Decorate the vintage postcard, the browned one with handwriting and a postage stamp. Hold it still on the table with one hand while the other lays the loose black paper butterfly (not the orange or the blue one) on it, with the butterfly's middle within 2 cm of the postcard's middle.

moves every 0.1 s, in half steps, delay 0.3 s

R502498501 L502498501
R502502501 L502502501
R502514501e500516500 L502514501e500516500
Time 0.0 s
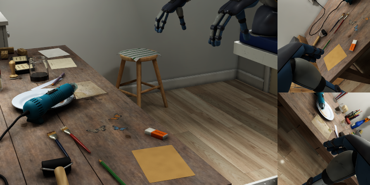C520 R529575622500600500409500459081t513490603i518589604m503590605r489590602e585457616 L555556497500600500591500541081t513510603i518411604m503411605r489410602e628453537

R502528501e502532501 L502528501e499532502
R502540501e498542499 L502540501e501540498
R502548501e488546498 L502550501e501544485
R502548501e490546498 L502550501e501544487
R502544501e496544500 L504544501e500542494
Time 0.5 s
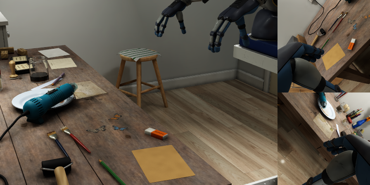C520 R529581622500600500409500459081t513490603i518589604m503590605r489590602e584463616 L555562497500600500591500541081t513510603i518411604m503411605r489410602e628459537

R502540501e500540500 L504538501e500540500
R502536501e502540501 L503536499e499540502
R502536501e502540501 L502536501e500540500
R502538501e500540500 L502538501e500540500
R502538501e502540501 L502538501e499540502
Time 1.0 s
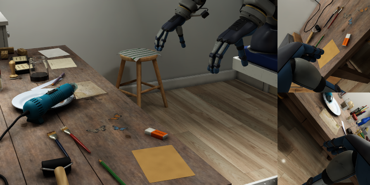C520 R529593622500600500409500459081t513490603i518589604m503590605r489590602e582473615 L555574497500600500591500541081t513510603i518411604m503411605r489410602e628469535

R502536501e504540500 L502536501e499540504
R502528501e513536501 L502530501e499538513
R502516501e515524501 L502516501e499526513
hold
hold
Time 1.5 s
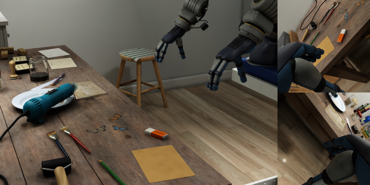C520 R529604622500600500409500459081t513490603i518589604m503590605r489590602e584486616 L555586497500600500591500541081t513510603i518411604m503411605r489410602e628482537

hold
hold
hold
hold
Ri498500500m500490501r500495501
Ri497500500m500463490r500472498
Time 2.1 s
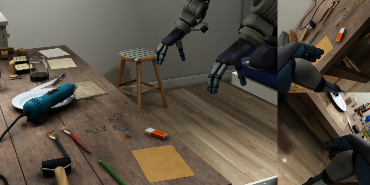C520 R529605622500600500409500459081t513490603i518589604m503590605r489590602e585487616 L555586497500600500591500541081t513510603i518411604m503411605r489410602e628483537

Ri496500500m501450470r501448478
Rm502461461r502452460
Ri498500500m502481469r501472457
Rr501492475
Rm500498494
Rm500500496r500500496
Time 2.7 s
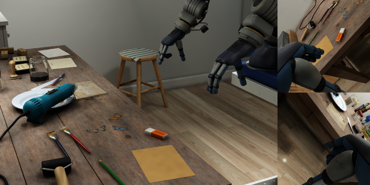C520 R529605622500600500409500459062t513490603i514589604m505538570r491534567e585487616 L555586497500600500591500541081t513510603i518411604m503411605r489410602e628483537

Lt503499501i500498499
Lt526483502i501492496m500494499r500498499
Rr500500499 Lt547457492i503479488m500485496r499490496
Lt547433476i504472481m500470488r498483493
Lt519423461i504475480m500471486r496473483
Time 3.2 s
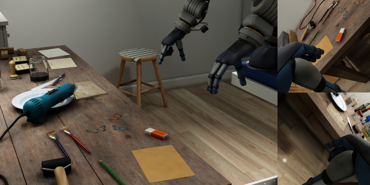C520 R529605622500600500409500459061t513489603i513589604m505537563r491534556e585487616 L555586497500600500591500541081t519508604i518410604m503409605r489410602e628483537

Lt493439465m500477485
Lt483465479i501494494
Lt486486492i501497497m500497497r499498498
Lt493499503i501504503m500518512r500507506
Lt492507510i502511509m501560517r502540518
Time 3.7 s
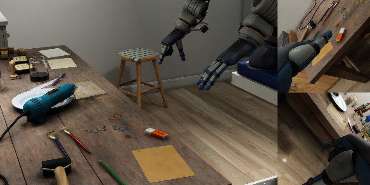C520 R529605622500600500409500459061t513489603i513589604m505537563r491534556e585487616 L555586497500600500591500541031t559422567i522383586m503375590r486382586e628483537

Lt487513514i502516512m501588487r505577501
Lt481515511i501519513m501574458r506579463
Lt484511506i501515509m501537450r505549448
Lt490507502i500510505
Lt497503501i500505502
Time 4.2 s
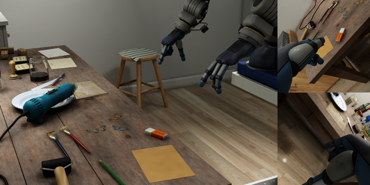C520 R529605622500600500409500459061t513489603i513589604m505537563r491534556e585487616 L555586497500600500591500541000t538427577i524397596m504459584r490455590e628483537

Lt499503500r500499496
R497498490499504502500t500508501i499492501 L500500496500502500500t500502500
R488496470497510501500t500511497i500489497 L496504483501508503500
R477494447496518500500t500512495i500489495 L491508469504514506500
R467492423492528503500t500512488i500488486 L487510456505520508500
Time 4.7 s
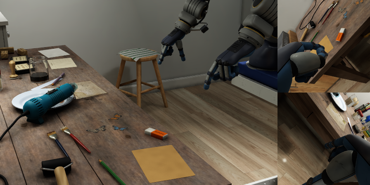C520 R529605621500600500408500460059t513491604i513587604m505537563r491534556e585487615 L555586497500600500592500540000t528434579i524407602m505467554r492468550e628483537

R463492411490532503500t500512488i500489489 L482512451507524509500
R462494409490532503500t500508495i500495497 L482514446507524509500
R462494413492530503500t500508498i501494500m500500498r500500498 L485514449505522508500
R468494426492528503500t500502498i500498499m500500499r500500499 L487514456505520508500
R472494434492526503500t500503499i500496498 L486512463503518508500
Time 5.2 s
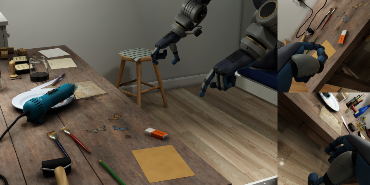C520 R519603600497600493401496484030t513510592i513568593m505537563r491534556e585487604 L550590485494600506597505522000t528434579i524407602m505467554r492468550e626489520

R470496431493526502500t501511497i502489495m500500498r500501498 L487512461503518508500
R467496423493528502500t500500499i500501499m500500501r500500501 L484514458505520508500
R464494416492530503500 L484516453505522508500
R461496410492530505500t500494500 L482518452505522508500
R460498408490532505500 L480520452507522509500
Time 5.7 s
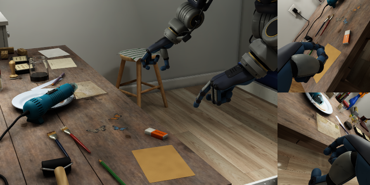C520 R510602579493599488401495511016t513519591i514559590m505537561r491534554e588493580 L545594473488599512599511504000t528434579i524407602m505467554r492468550e622498506

R460498408490534503500 L480522452507524509500
R460498408490532503500 L480524452505524508500
R462500409490532503500 L478526455505524510500
R459502410492532503500e480548462 L478528462505522510500
R457504411492532503500e466546472 L481530471505518508500
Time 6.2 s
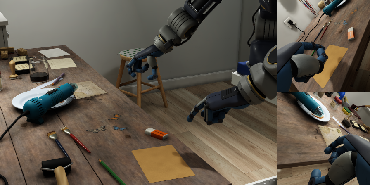C520 R498602553486597482409494541025t513513591i513566591m505537562r491534556e592506558 L539601459484596522596520482000t528434579i524407602m505467554r492468550e617514490

R456506413490534505500e455548479 L485526484504516506500
R459508412490534505500e446556484 L492520493503512503500
R459512412490532503500e437566487 L496514499501506503500
R457516415490530503500e430578488
R459520422490530503500e429592490 L500498500
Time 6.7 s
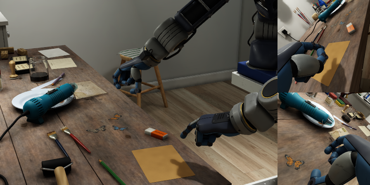C520 R486604527477595481427496568026t514513591i513566591m505537562r491534556e582520550 L535608452482594529591527467000t528434579i524407602m505467554r492468550e612531480

R463524435492526503500e432604493
R467526451492520503500e443604498
R477526470493516502500e456592503
R487520484495510502500e469566503 L501498503500502500500
R493508495497504501500e486532503
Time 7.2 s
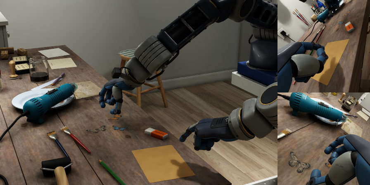C520 R475611508470593481447500585026t514513591i513566591m505537562r491534556e564546548 L534609452482594529590528467000t528434579i524407602m505467554r492468550e611532480

hold
hold
hold
hold
hold
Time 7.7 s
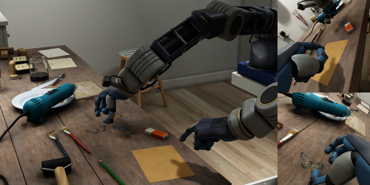C520 R473614506468593481451502587026t514513591i513566591m505537562r491534556e560554548 L534609452482594529590528466000t528434579i524407602m505467554r492468550e611533480

R504494501 L501494503
hold
hold
R501498503
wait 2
R500510500
R496526499
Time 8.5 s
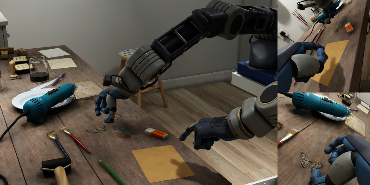C520 R473613506468593481451502587026t514513591i513566591m505537562r491534556e560554548 L534609453482594529590528466000t528434579i524407602m505467554r492468550e611532480

R496530499e486534508
R500524500500498500500
R500518500
R502514501
R501506503
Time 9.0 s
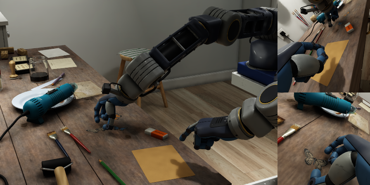C520 R473619505469593480451502587026t514513591i513566591m505537562r491534556e558559549 L534609453482594529590528466000t528434579i524407602m505467554r492468550e611532480

hold
hold
Rt500505500i500496501
hold
Ri500496501
Ri500496501
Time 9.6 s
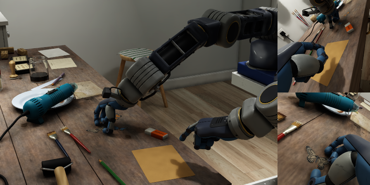C520 R472621505468593480451501587025t514514590i513565591m505537562r491534556e558560549 L534609453482594529590528466000t528434579i524407602m505467554r492468550e611532480

Ri500496501
Rt500501500i500496501
Rt500503500i500496501
Rt500504500i500496500
Ri500496500
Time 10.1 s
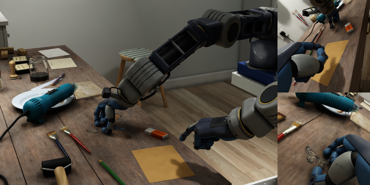C520 R472621505468593480451501587017t514518590i514559591m505537562r491534556e558560549 L534609453482594529590528466000t528434579i524407602m505467554r492468550e611532480

Rt500503500i500496500
Rt500503501i500496501
Rt500501500i500499500m500500499r500500499
Rt500501499i500498499m500500497r500500498
Rr500500497
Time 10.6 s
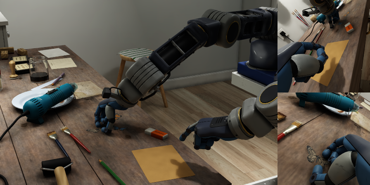C520 R472621505468593480451502587013t514521591i514555591m505537562r491534556e558560549 L534609453482594529590528466000t528434579i524407602m505467554r492468550e611532480

Rt500503499i500496499m500500497
Rm500500497r500500498
hold
R501500503
R501494503r500501499
R501488503
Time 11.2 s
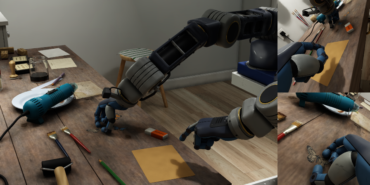C520 R472621505468593480450502587013t514521590i514556591m505537558r491534552e558560549 L534609453482594529590528466000t528434579i524407602m505467554r492468550e611532480

R501480503
R502476501
R502476501
R503480503
R503488503
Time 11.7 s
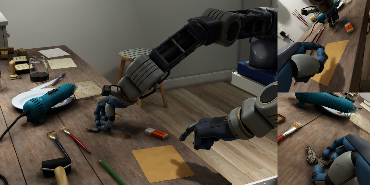C520 R472619505469593480451502587012t514522591i514556592m505537557r491534551e558559549 L534609453482594529590528466000t528434579i524407602m505467554r492468550e611532480

hold
hold
hold
R505496521499496502500 L491498524502498501500
R508492541499490502500 L479498550502496501500
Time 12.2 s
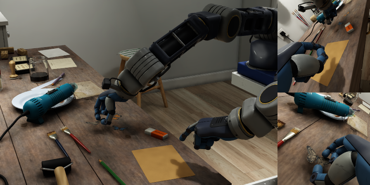C520 R473615505469593480451502587012t514522591i514556592m505537557r491535551e559556549 L534609453482594529590528466000t528434579i524407602m505467554r492468550e611532480

R511488562500484500500 L469498572502494501500
R511492577500480500500 L460500583503494499500e480468531
R509492585500478500500 L456500593503494499500
R506494586501478498500 L456500594503494499500
R502496586501478498500 L456500594503494499500
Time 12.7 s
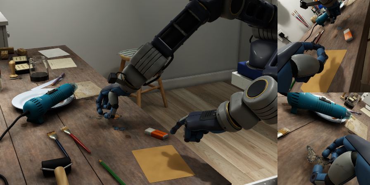C520 R474614517470593477441501581012t514522591i514556592m505537557r491535551e562534555 L527609467481593530591528470000t528434579i524407602m505467554r492468550e609526485

R497496587500478500500 L455500596502494501500
R493496585500478500500 L455500596502492501500
R487498585500478500500 L454500594503492499500
R483500584500478500500 L454502594503494499500
R481500583500478500500 L454502594504494501500e471504519
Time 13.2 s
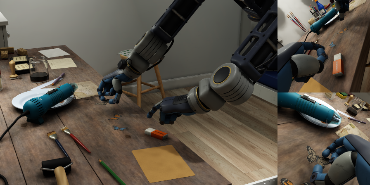C520 R474613541476593471425502566012t514522591i514556592m505537557r491535551e563519566 L514610493480593531593528477000t528434579i524407602m505467554r492468550e604521492

R478500581500478500500 L454502594504494501500e471510515
R475502578500478500500 L454504594503494499500
R472504575500478500500 L455504590502492501500
R471504572500480500500 L456504588502492501500e468530505
R465504570500480500500 L457504586503494499500e447504549
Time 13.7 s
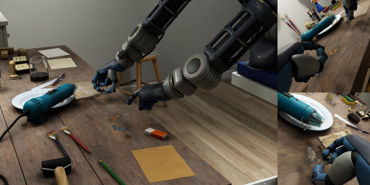C520 R468614563483593467413502548012t514522591i514556592m505537557r491535551e560516574 L501611519479592533595528483000t528434579i524407602m505467554r492468550e596522496

R457506569500478500500 L453504591503494499500e434486584
R458508561500480500500 L451506590504492501500e434490595
R459506551499484502500 L449508590504492501500
R467504537499486502500 L450508588502494501500
R475502527500490500500 L448510587502494501500
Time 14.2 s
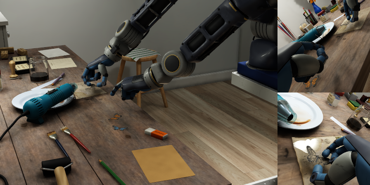C520 R458616582491593464405502530012t514522591i514556592m505537557r491535551e550521583 L488613544477591534596528490000t528434579i524407602m505467554r492468550e582524511

R486502514500494500500 L448514581503492499500
L452518571503492499500e458526589
L460520553502494501500e466528573
R502496501 L467518537
R502498501 L480518520
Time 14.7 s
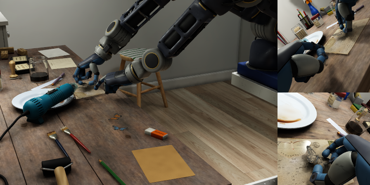C520 R452617588493593463402502522012t514522591i514556592m505537557r491535551e545526588 L473618567475591535596527497000t528434579i524407602m505467554r492468550e568528536

L495516507500498500500
L504512500
L508510501
L506506500
hold
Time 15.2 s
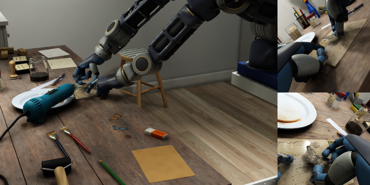C520 R452617588493593463402502522012t514522591i514556592m505537557r491535551e545526589 L469623572475590535596527499000t528434579i524407602m505467554r492468550e564534543

R502498501
Rt499502499i501496498 Li499502501
Li499503501
R502502501
R504508501 Li499504501
R504510501 L503500499
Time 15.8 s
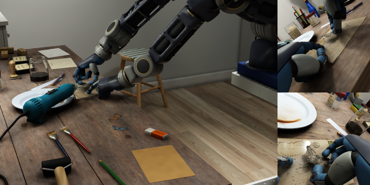C520 R452617588493593463402502522012t514522591i514556592m505537557r491535551e545526589 L469624572474590535596528499000t528434579i525406601m505467554r492468550e564534543

R502510501
R502506501 Li498504502
R502504501
hold
Li498505502
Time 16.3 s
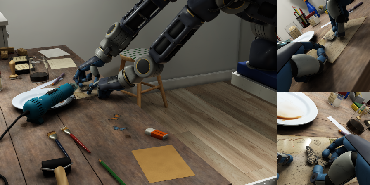C520 R452620588493593463402502522012t514522591i515556592m505537557r491535551e544527589 L469624572474590535596528499000t528434579i525406601m505467554r492468550e564534543

Rt500501500i500498500
Rt500499500i500501500
Rt500497500i500503500 Li498505502
Rt499495501i499505500 Li498506502
Rt499489501i499513500m500500502r500500501
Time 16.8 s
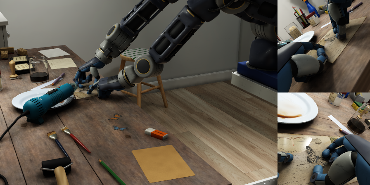C520 R452620588493593463402502522012t514522591i515556592m505537557r491535551e544527589 L469623572474590535596528499000t528434579i525407602m505467554r492468550e564534543

Rt499488502i498513502m500500503r500499503
Rt499489501m500500504
Rt499492501i499506502m500500503r500500503
Rt499494500m500500502r500500502
Rt500496500i499504501
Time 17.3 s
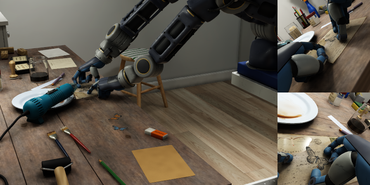C520 R452620588493593463402501522029t513511592i513568593m505537559r491534553e544527589 L469623572474590535596528499000t528434579i524407602m505467554r492468550e564534543

R502496501t500498500i499504501m500500501
R502488501
R502474501t500502500 Li498506502
R503464499t500503500i500499499
R502472501
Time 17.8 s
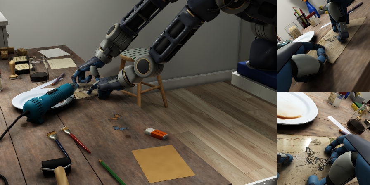C520 R452620588493593463402501522038t512504593i513572594m505537562r491534555e544527589 L469623572474590535596528499000t528434579i524407602m505467554r492468550e564534543

R502486501
hold
Ri500499500
hold
hold
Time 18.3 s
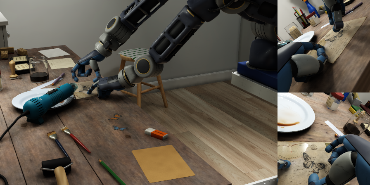C520 R452614588493593463402502522035t512507593i512572593m505537562r491534555e546524589 L469623572474590535596528499000t528434579i524408602m505467554r492468550e564534543

hold
R503500499
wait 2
R502484501t500499501i500502502 L504486501
R505466504t500495508i500509511 L510468502
R517448517t501488511i501517510 L525446501
R532440529t500485508 L540432500i501497499
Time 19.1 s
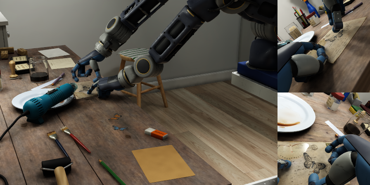C520 R452613588493593463402502522035t512507593i512572594m505537562r491534555e546523589 L469623572474590535596528499000t528434579i523410603m505467554r492468550e565533543

R542444542t501489504e534452513 L557434502i501495498
R547458550t500495501 L567446504
R547470546t500498500 L565460503i501497499
R540480541t500499500 L559470503
R531488531t500499500 L547480501
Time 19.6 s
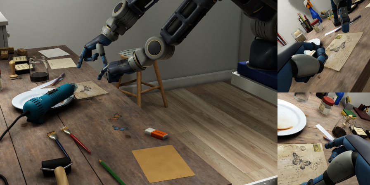C520 R459600596493593463402501522059t513491604i513589604m505537562r491534555e553514591 L480609573474590535596528499000t528434579i523410602m505467554r492468550e572519545

R523492524 L533486502
R512494513 L518492503
R505496504
hold
hold
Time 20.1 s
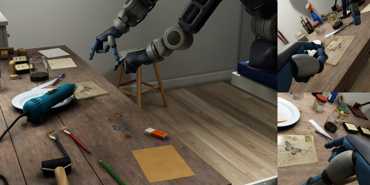C520 R468597605493593463402501522060t513490603i513589604m505537562r491534555e558506597 L492602573474590535596528499000t528434579i524407602m505467554r492468550e582507548

hold
hold
hold
hold
hold
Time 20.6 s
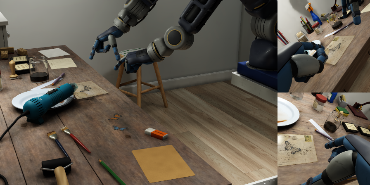C520 R468596605493593463402502522061t513490603i513589604m505537562r491534555e559505597 L492602573474590535596528499000t528434579i524407602m505467554r492468550e582507548

hold
hold
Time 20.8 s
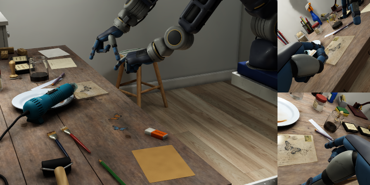C520 R468596605493593463402502522061t513490603i513589604m505537562r491534555e559505597 L492602573474590535596528499000t528434579i524407602m505467554r492468550e582507548

hold
R502498501
done
